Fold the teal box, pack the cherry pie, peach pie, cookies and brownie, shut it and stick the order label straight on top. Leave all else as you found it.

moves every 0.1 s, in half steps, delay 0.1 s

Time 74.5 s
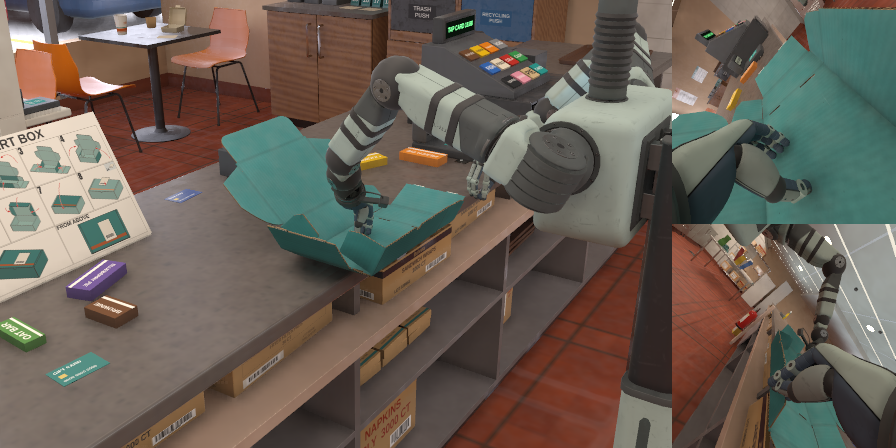C523 R580657663468589468436455437000t511540603i519540605m503543605r489542603e660577689 L513673644500600500470500405050t512492604i518430605m504429605r490429602e525573579

Rt501498500m500499500 L502502496
L502508496
L502514496
Rt502502499 L502518496i500499500
Ri501500500
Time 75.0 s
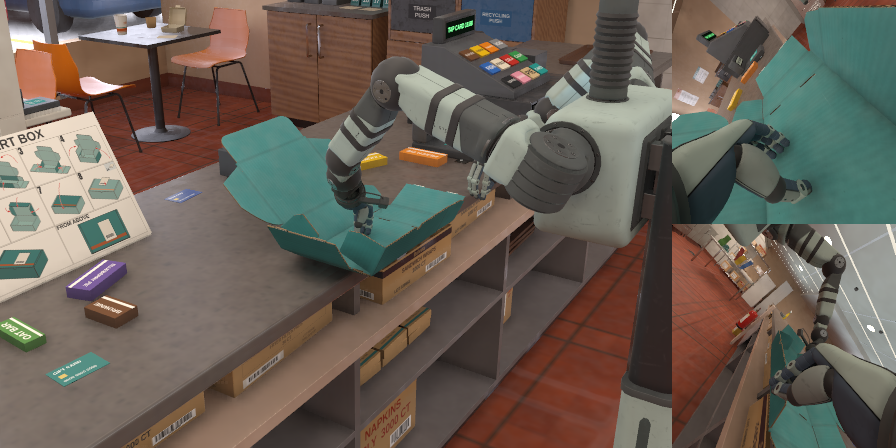C523 R580656663468589468436455437000t510537604i518541605m503543605r489542603e660577689 L513673644500600501470501405050t512493604i518430605m504430605r490429602e525574579

Rt502503499 L500520496t500499501
Rt501502499 L500522496i500498500
hold
L500522494
Li499497501
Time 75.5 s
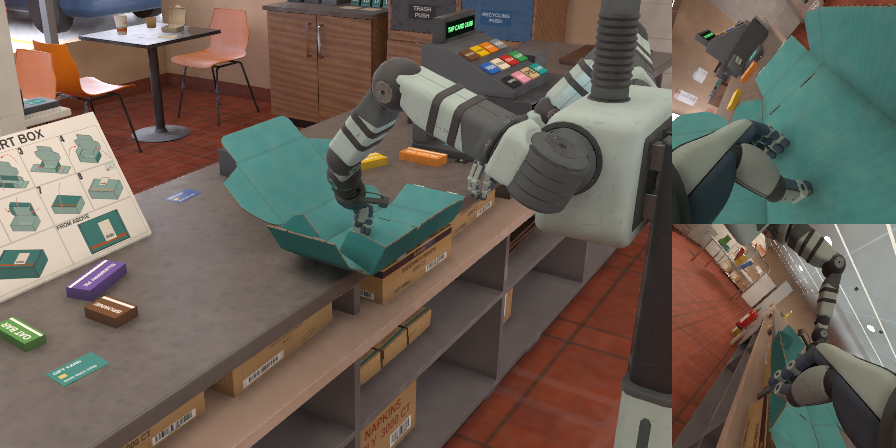C523 R580656663468589468436455437000t511537603i519541605m503543605r489542603e659577689 L513673644500600500470500405050t513493605i518431605m504430605r490429602e525574580

Rm501498499 Lt500498501m499498501
Lt500497500i499496500
hold
Li500495500
Li500496500
Lm500499501
Lt500496500
hold
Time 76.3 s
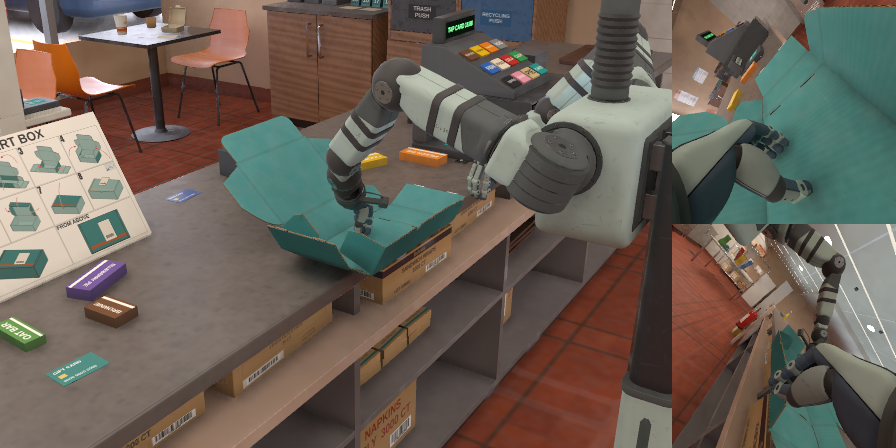C523 R580656663468589468436455437000t511537603i519541605m503543605r489542603e659577689 L513673644500600501470500405052t513493604i517429605m503429605r490429602e525574580

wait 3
Lt500495501
Rm500499499 Li501498500
hold
Rm500499500 L500522494t500497500i500499500
R494514493t500502499 Lt500491499i500504500m500502500
R489534485 Lt501482498i499510500m500505499
R484550480500502500500i501501500 Lt502473496i499515499m500507499
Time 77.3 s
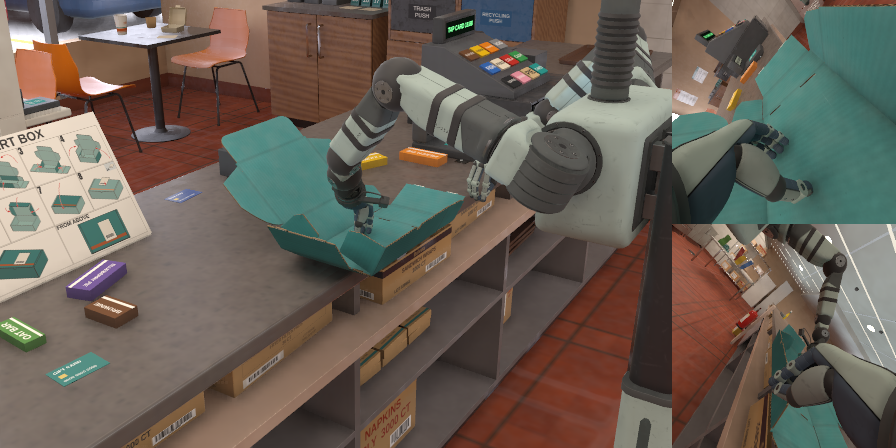C523 R579658662468589468436455437000t510537603i519541605m503543606r489542603e659578689 L513673644499600500470500405053t513493604i518427605m503430605r490429602e525574580

R483554480 Lt501475496i499514499
R471542492 Lt501483498i500511499m500501500
R452524510499500502500 Lt500499500i500504500m500498501
R442508525 Lt499514503i501499501m500499501r500505500
R440496533499500502500 Lt499519502i501495501m500495501r500501500
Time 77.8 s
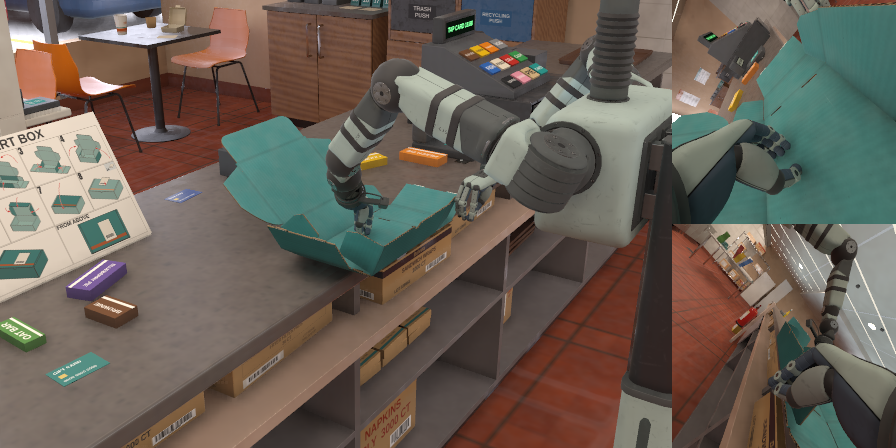C523 R571669662467589468437454438000t510537603i519540605m503543606r489542602e648585693 L513674645500600502470502405025t513473602i517436604m503436604r490429602e525575580

R439490531 L501522487t499523502i501491501m500492501r500499500
R434490522 Lt499525501i501491501m500491501
R430494505 Lt499526501i501490501m500492501
R431496488t500502499 L500524489t499526499i500491500
R434496472 Lt499524499i500492500
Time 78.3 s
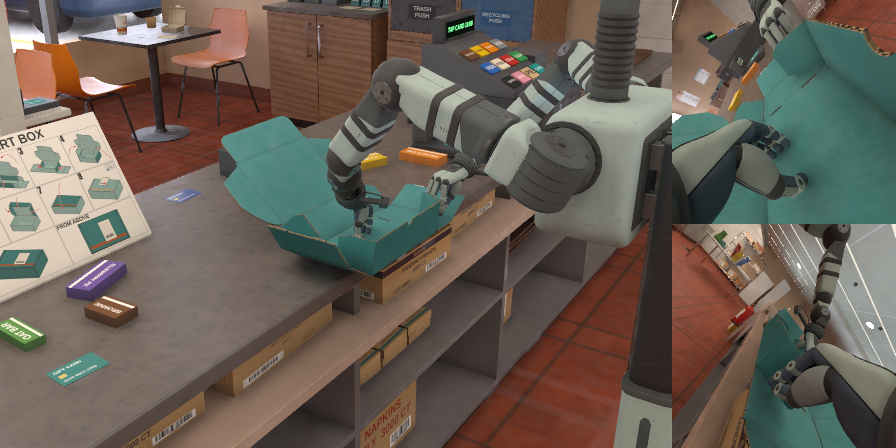C523 R555667667467588467437453438000t510537603i519540605m503543606r489542602e635588694 L513673645500600501470501405045t513485604i518429606m503427606r490429602e525574580

R439498459 Lt499523499i500499500
R451500447e461510494 Lt499520498i500504500m500498500
R466504438 Lt499515498
R481506433 Lt500509498i500506500m500500501
R495508430 Lt500489501i499508500
